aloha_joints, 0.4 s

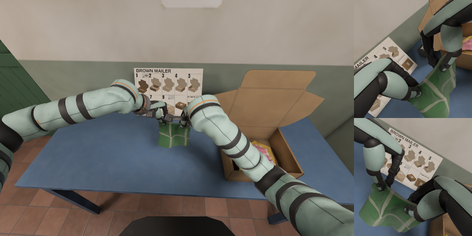R joints 40 14 -34 121 64 -136 119, 427 -22 299, 4 31 -95, 99 -14 -1, 0, tips 13 34 103, 17 47 104, 4 47 104. L joints 62 51 -58 114 80 -70 75, 445 38 298, -14 -27 -95, -89 45 0, 0, tips 10 -33 105, 14 -44 106, 4 -47 104. Torso joints 374. Base. Head 0 46. Camera 83 -8 706, 68 0 -73, 0 -100 -1
[1.081, 0.884, -1.009, 1.996, 1.397, -1.218, 1.305, 0.00, 0.010, -0.033, 0.105, 0.014, -0.044, 0.106, 0.004, -0.047, 0.104, 0.695, 0.238, -0.595, 2.107, 1.123, -2.372, 2.077, 0.00, 0.013, 0.034, 0.103, 0.017, 0.047, 0.104, 0.004, 0.047, 0.104, 0.374, 0.000, 0.000, 0.000, 0.000, 0.798]

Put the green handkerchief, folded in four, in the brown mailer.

[1.095, 0.864, -1.017, 1.990, 1.392, -1.235, 1.325, 0.00, 0.015, -0.052, 0.098, 0.016, -0.030, 0.101, 0.004, -0.045, 0.103, 0.682, 0.255, -0.581, 2.124, 1.130, -2.363, 2.067, 0.00, 0.014, 0.044, 0.099, 0.017, 0.041, 0.102, 0.004, 0.045, 0.103, 0.374, 0.001, -0.020, -0.002, -0.001, 0.801]
